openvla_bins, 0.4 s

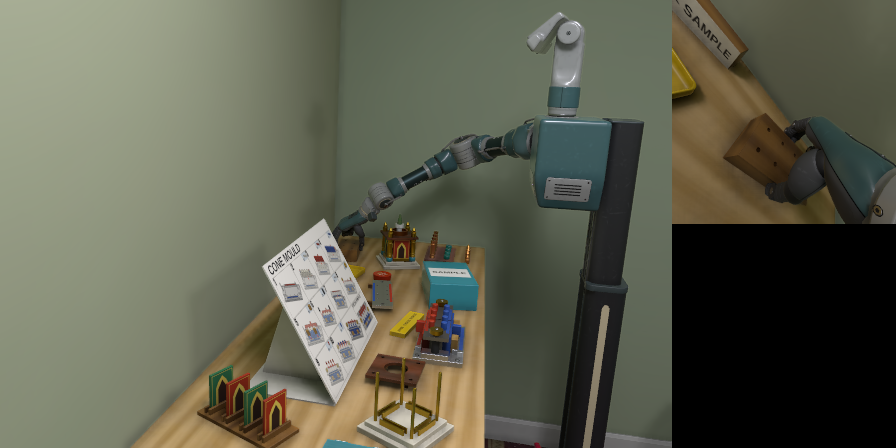R 46 79 2144, 1 88 48, -99 -6 12, 66, tips 15 7 124, 24 89 125, 7 89 125, -10 40 62, -21 39 56. Base. Camera 617, 3 -97 -24

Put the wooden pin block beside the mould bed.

129 118 126 128 128 128 137 128 128 128 128 128 128 128 128 128 128 129 125 127 129 126 128 128 128
